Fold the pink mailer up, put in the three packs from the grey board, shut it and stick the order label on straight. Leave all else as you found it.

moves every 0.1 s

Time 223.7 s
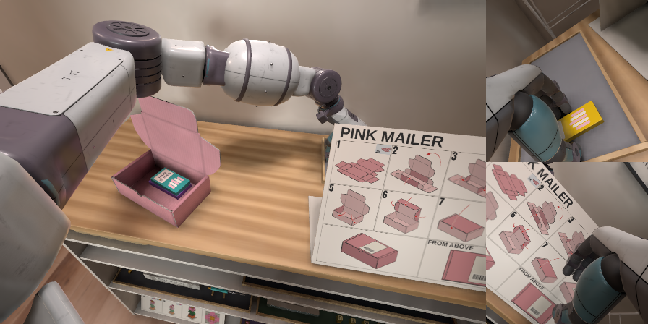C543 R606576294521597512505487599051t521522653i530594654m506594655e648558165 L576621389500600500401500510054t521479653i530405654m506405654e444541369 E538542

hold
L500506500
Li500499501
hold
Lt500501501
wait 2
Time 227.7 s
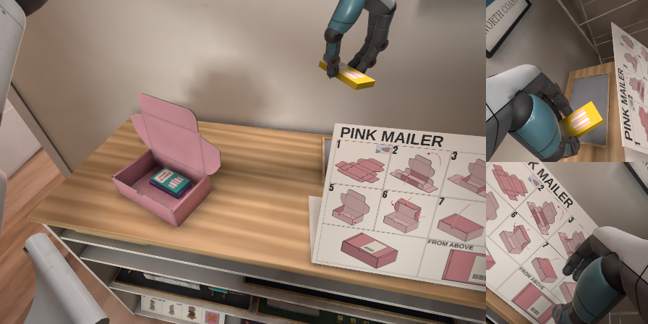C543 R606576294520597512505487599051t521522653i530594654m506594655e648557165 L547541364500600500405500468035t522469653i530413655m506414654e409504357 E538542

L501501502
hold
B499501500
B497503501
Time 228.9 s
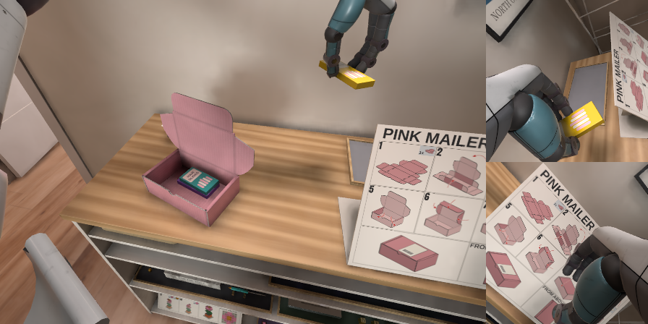C543 R605576294520597512505487599051t521522653i530594654m506594655e649557164 L547542364499600500405499468035t522469653i530413655m506414654e411504357 E538542

B473534507
Lt499491499 B471536507
B470538507
B468540507
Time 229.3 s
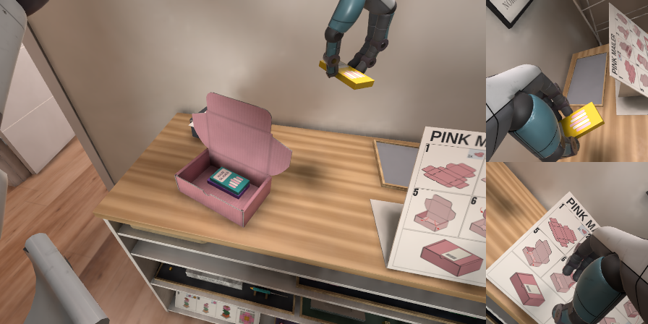C543 R606576294520597512505487599051t521522653i530594654m506594655e648557164 L547542364499600500405499468035t521469653i530414655m506413654e409504357 E538542

B467541507
B466542507
B466542508
B466542508
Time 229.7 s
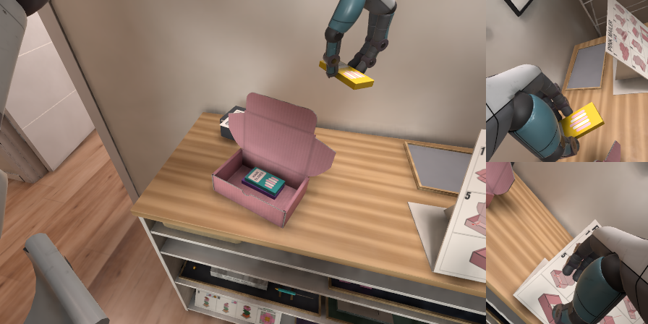C543 R606576294520597512505487599051t521522653i530594654m506594655e650557164 L547542364500600500405500468035t520469654i530414654m506413654e413504357 E538542

Lt502490498 B467542508
B467541507
B468540508
B469539507
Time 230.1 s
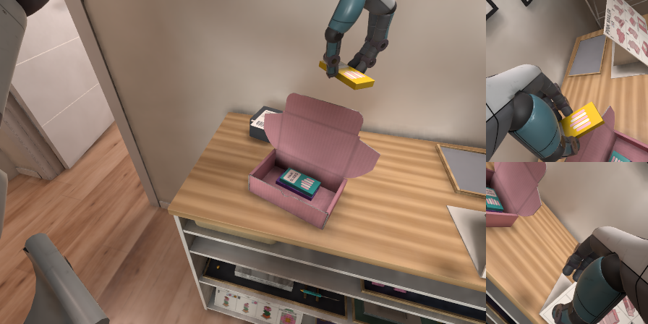C543 R606576294521597512505487599051t521522653i530594654m506594655e650557164 L547542364500600500405500468035t521469654i530414655m506414654e412504357 E538542

B471537507
B472535506
B474532506
B476530506
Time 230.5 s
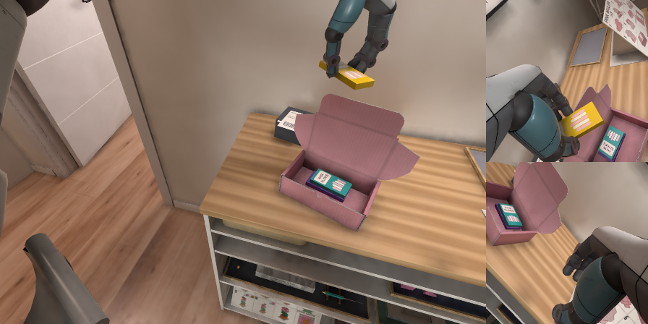C543 R606576294521597512505487599051t521522653i530594654m506594655e650557164 L547542364500600500405500468035t521469654i530414655m506414654e412504357 E538542

B478527505
B481524505
B484521504
B487517503
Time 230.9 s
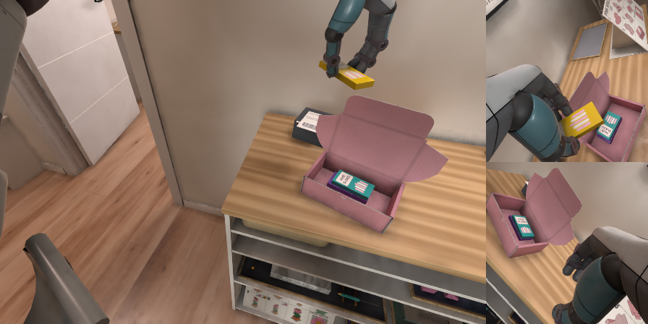C543 R606576294521597512505487599051t521522653i530594654m506594655e649557164 L547541364500600500405500468035t521469654i530414655m506414654e411504357 E538542

B489513502
B493509501
B496505501
hold
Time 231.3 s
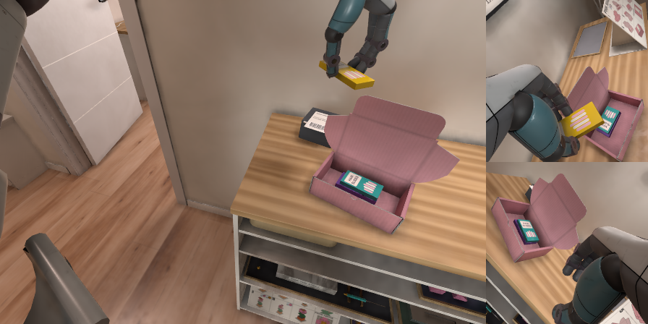C543 R606576294521597512505487599051t521522653i530594654m506594655e648557165 L547541364500600500405500468035t521469654i530414655m506414654e410504357 E538542

hold
hold
hold
hold
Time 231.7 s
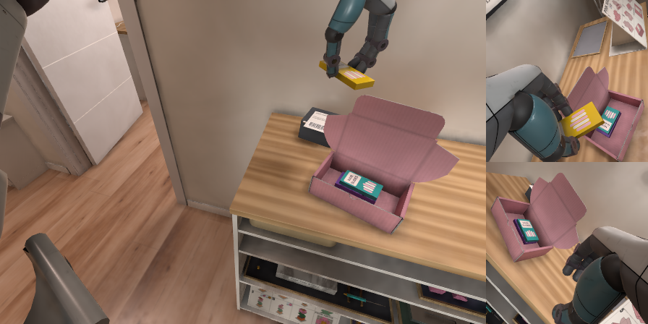C543 R606576294520597512505487599051t521522653i530594654m506594655e647557164 L547542364499600500405499468035t521469654i530414655m506414654e409504357 E538542

hold
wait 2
E499500
E484499
E456498
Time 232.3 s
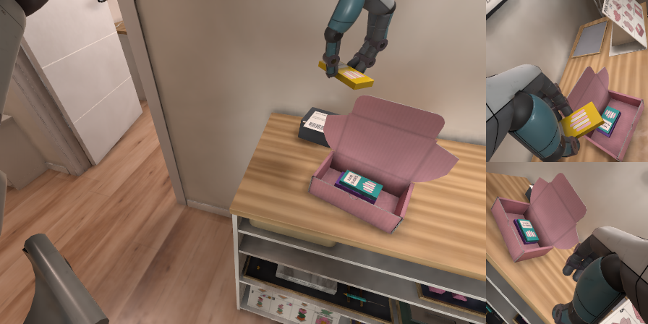C543 R605576294520597512504487599051t521522653i530594654m506594655e648557166 L546542364499600500405500468035t521469654i530414655m506414654e408504356 E537542

E422497
E396497
E388497
E401497
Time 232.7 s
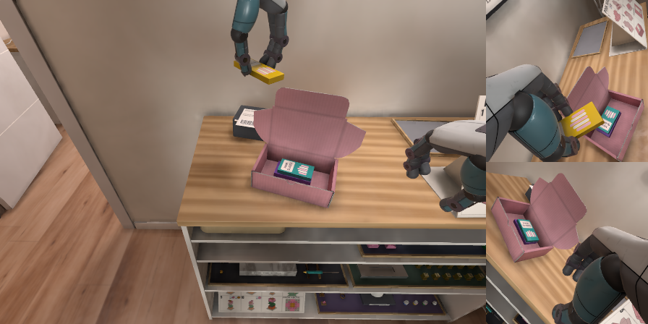C542 R576576327515597519470487594051t521522653i530594654m506594655e661558220 L497542372499600500422500437035t521469654i530414655m506414654e370504317 E517541

E433498
hold
hold
hold
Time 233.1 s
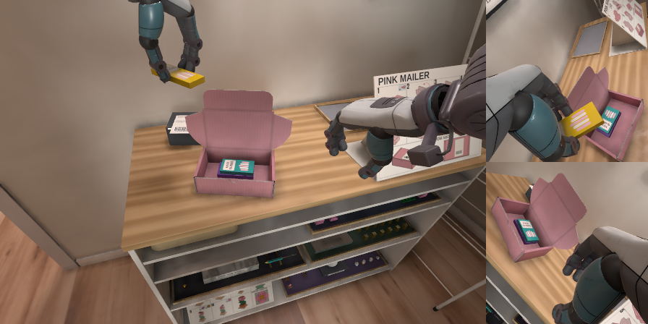C541 R552576342510597521449487585051t521522653i530594654m506594655e659558257 L465542368500600500438500421035t521469654i530414655m506414654e354505286 E504541

hold
hold
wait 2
Le499508503
Le499517507
